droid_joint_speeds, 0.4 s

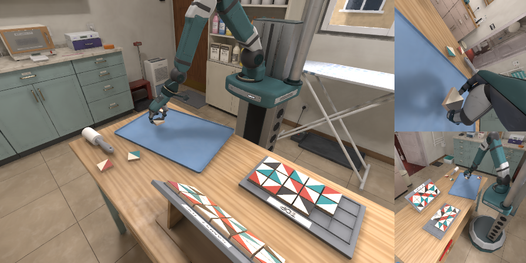R joints 17 32 127 -17 -24, 534 -141 62, 1 -26 -97, 100 5 -1, 27, tips 16 18 124, 15 75 125, 6 44 68. Torso joints 630. Base. Camera 853 616 554, -48 -66 -58, -80 60 -1

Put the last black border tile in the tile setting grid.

[-0.43, -0.21, 0.38, -0.13, -0.02, 0.88, -0.003, -0.009, 0.003, -0.001, 0.011, 0.004, 0.000, 0.000, -0.007, 0.000, 0.000, 0.000, 0.000]
